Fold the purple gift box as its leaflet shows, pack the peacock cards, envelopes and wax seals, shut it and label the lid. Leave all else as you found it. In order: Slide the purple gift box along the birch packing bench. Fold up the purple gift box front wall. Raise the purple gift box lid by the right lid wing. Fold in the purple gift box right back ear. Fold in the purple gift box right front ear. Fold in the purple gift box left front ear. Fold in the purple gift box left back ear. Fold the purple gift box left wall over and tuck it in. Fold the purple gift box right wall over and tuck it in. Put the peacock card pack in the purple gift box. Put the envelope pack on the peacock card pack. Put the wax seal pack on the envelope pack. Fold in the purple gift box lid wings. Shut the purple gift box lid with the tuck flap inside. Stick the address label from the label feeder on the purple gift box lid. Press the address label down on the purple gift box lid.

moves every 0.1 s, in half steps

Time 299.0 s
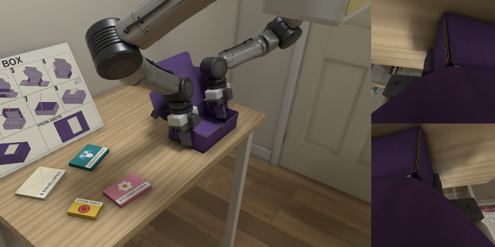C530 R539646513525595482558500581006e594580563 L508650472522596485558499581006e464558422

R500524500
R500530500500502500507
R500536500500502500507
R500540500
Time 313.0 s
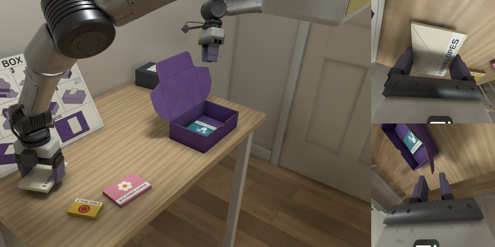C530 R525604541497590457456537582027e601552592 L413644421500600500599500486080e456536393

L596462534500462500500e492444458
L624476546500452498500e510478450
L626478548500448498500e516496456
L626480546500448500500
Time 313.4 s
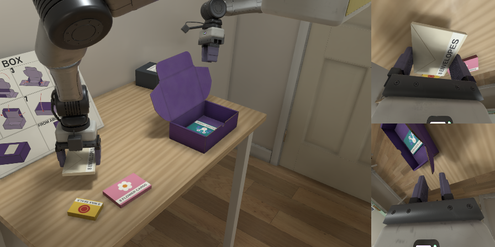C530 R525604540497590457456537582027e601552592 L439638431500600500598500521080e457529384

L628480550500448500500
L628482548500448498500
L626482548500448498500
L628482548500448500500
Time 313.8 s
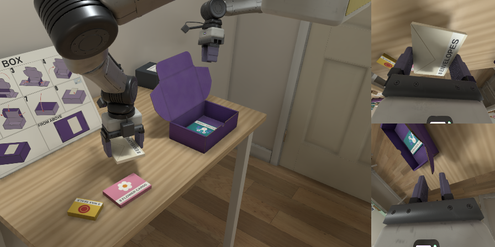C530 R525604541497590457456537582027e601552592 L466634441500600500584500555080e459532381

L626482550500448500500e508540520
L624482556500452498500e506548536
L618484564500458498500e508558550
L606492580500472500500e510568572
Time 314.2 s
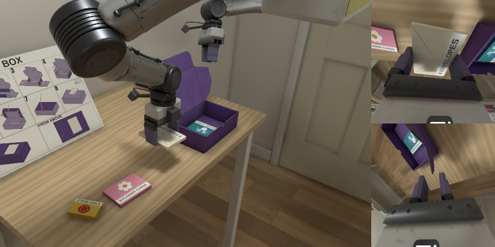C530 R525604541497590457456537582027e601553592 L491631454500600500562500579080e461542388

L594498596500484500500e512570596
L586500608e516566612
L582502610e522560618
L576502608e530554618
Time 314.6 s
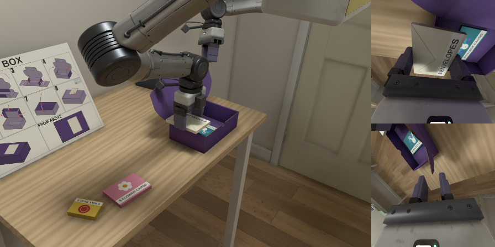C530 R525604541497590457456537582027e601552592 L509631477500600500558500581080e464557411

L574502606e536548614
L562500588e536536594
L548500566e530524570
L526500536e518512538
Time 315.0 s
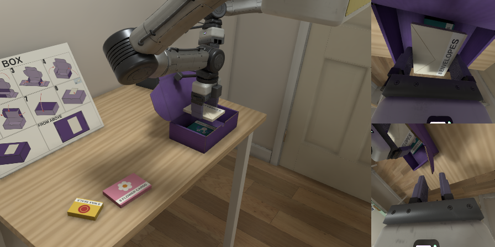C530 R525604541497590457456537582027e601553592 L521631494500600500558500581080e471565432

Le506504512
hold
hold
L498530500
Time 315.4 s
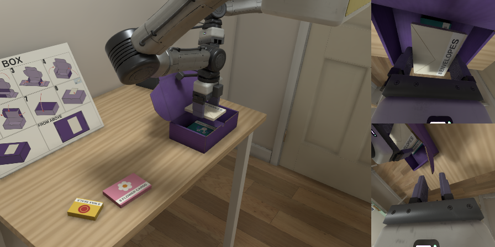C530 R525604541497590457456537582027e601553592 L522632495500600500558500581080e472565433

L498558500
L502564498
L502556500502498500500e518516502
L500544500
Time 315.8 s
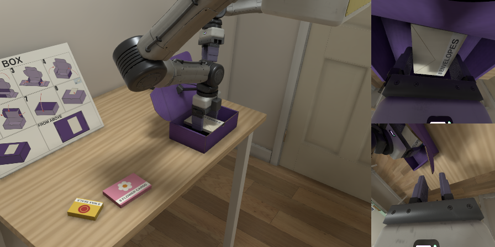C530 R525604541497590457456537582027e601553592 L521645495500600500558500582080e476569433

L500532500500500500514
L500518500
hold
hold
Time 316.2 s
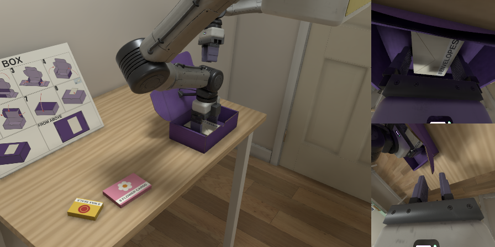C530 R525604541497590457456537582027e601553592 L522648495500600500558500582093e478571433

hold
hold
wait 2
L500478500
L500452500
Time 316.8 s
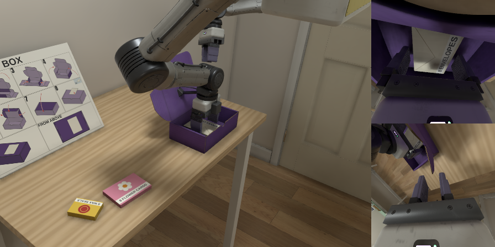C530 R525604541497590457456537582027e601553592 L522645495500600500558500582094e477570433

L498434500
L494430494500500500476e472472496
L478438468
L456456438
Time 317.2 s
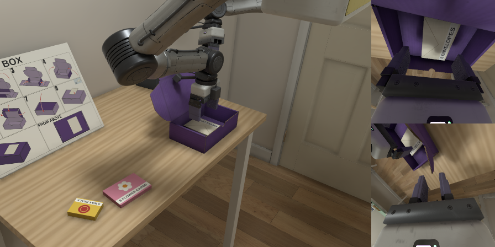C530 R525604541497590457456537582027e601552592 L518631491500600501558499582093e471565430

L440480410
L432496400e462456396
L426504396e468450392
L424506396500498500500e478446390
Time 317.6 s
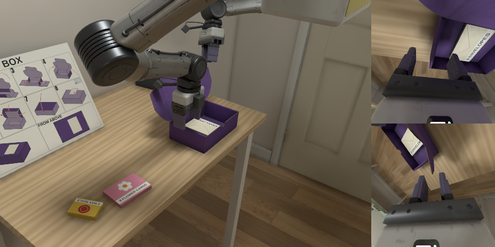C530 R525604541497590457456537582027e601553592 L504630469500600501558500582070e463555409

L424508398500494500500e488444392
L426510400498492500500e496444398
L424514402498488500500e502446406
L420516402500484500500e508446412
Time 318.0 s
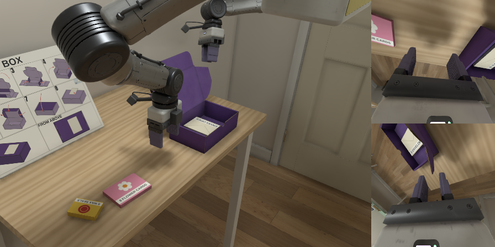C530 R525604541497590457456537582027e601552592 L488633448500600500551500586070e462544387

L418516404500482500500e510446420
L418516404500482500500
L418518406500482500500
L418518406500480500500
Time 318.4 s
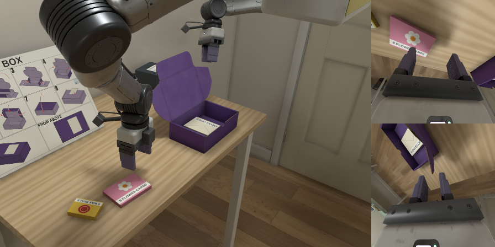C530 R525604541497590457456537582027e601552592 L471636427501600500539500592070e465533371

L418518406500480500500
L420518406500480502500
L422518408500482502500
L426516414500482500500e502482488
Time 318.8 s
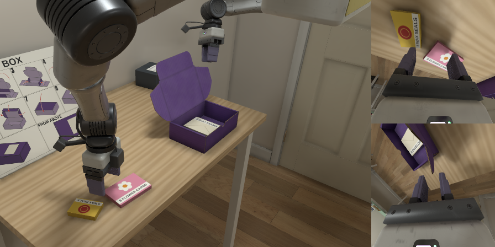C530 R525604541497590457456537582027e601552592 L454640407500600501526499597070e468527363

L438514430498486500500
L452510448498490500500
L476506470500494500500
hold
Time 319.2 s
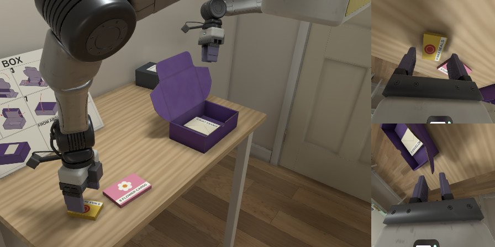C530 R525604541497590457456537582027e601553592 L445642398500600500519500598070e468526363

hold
hold
hold
L502522502500502500500
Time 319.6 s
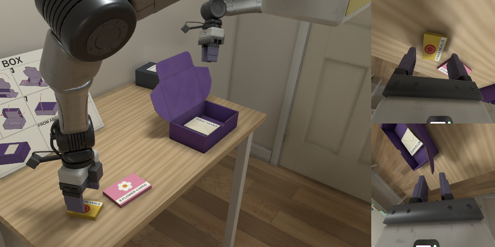C530 R525604541497590457456537582027e601553592 L445642398500600500519500598070e468525362

L504544502
L504550502500502500500
L500538500500502500478
L498522500
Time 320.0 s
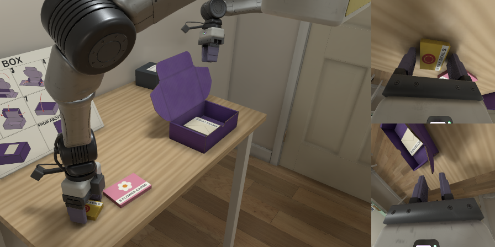C530 R525604541497590457456537582027e601553592 L446651398500600500521500598070e467532367

hold
hold
hold
L500500500
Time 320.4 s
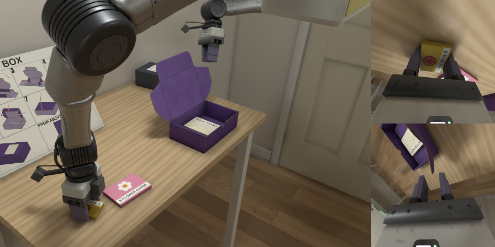C530 R525604541497590457456537582027e601553592 L446652398500600500521500598049e467533368

hold
hold
L500500500500500500497
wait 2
L504470504
L514442516500502500500
L538442546500510500500
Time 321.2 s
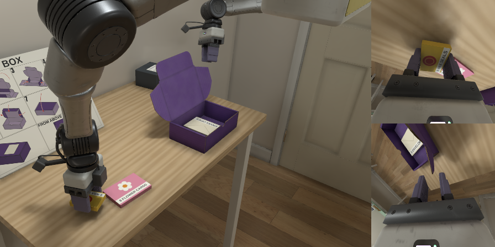C530 R525604540497590457456537582027e601553592 L448644400500600500522500597049e468529364

L568460580500516500500
L586474600500520500500e490510518
L588478602500520500500e486520530
L586478602500520500500e486530538
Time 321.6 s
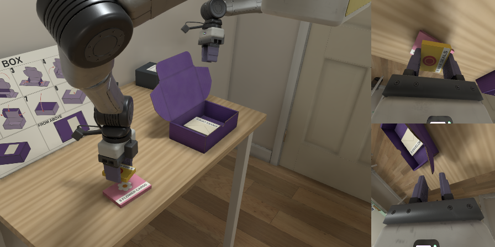C530 R525604541497590457456537582027e601553592 L465638421500600500536500593049e466529367

L590478602500520500500e486538546
L588480602500520500500e484544556
L586480604500520498500e484548568
L586480604500520498500e486552578
